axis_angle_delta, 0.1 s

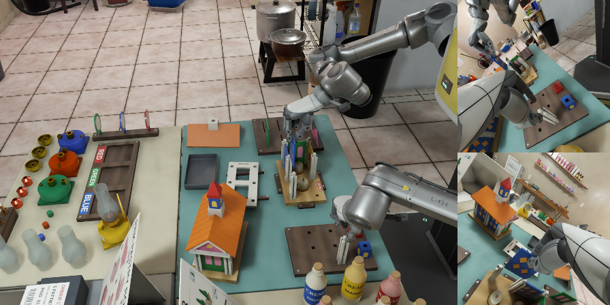R 621 33 230, 14 3 -99, 99 -2 14, 0, tips 18 44 134, 18 57 136, 7 49 68, -11 46 60. L 531 341 151, 0 0 -100, 0 100 0, 15, tips 15 -28 135, 17 -73 136, 7 -47 80, -11 -43 72. Base. Camera 843 1014 1008, -2 -77 -64, -100 6 -5

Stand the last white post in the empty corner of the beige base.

right position: 0.0 0.0 -0.2; rotation: 0.26 -0.97 0.00 0.6; gripper: 0.0; thumb: 0.5 4.0 -2.4; index: 1.0 -4.3 -2.9; middle: 0.0 0.0 0.0; ring: 0.0 0.0 0.0
left position: 0.1 0.0 -0.8; gripper: 1.4; thumb: 0.0 -0.2 0.0; index: -0.1 0.1 0.0; middle: 0.0 0.0 0.0; ring: 0.0 0.0 0.0
base: 0.0 0.0 0.0
